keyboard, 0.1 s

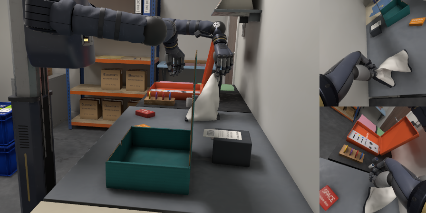R 57 197 1420, 0 100 -1, 37 1 93, 0, tips 15 45 123, 21 58 125, 3 50 125, -13 53 122, -28 55 110. L 271 189 1396, 0 100 0, -13 0 99, 0, tips 15 -39 125, 21 -53 127, 4 -50 127, -13 -47 121, -28 -49 109. Base. Camera 386, 1 24 97, 100 -3 0

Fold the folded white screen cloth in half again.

R> d7 f13 s4 e1 z39 thumb 0 -8 -1 index 0 5 -1 middle 1 8 -1 ring 0 13 -1 little 0 7 -1 L> d7 f9 s5 q2
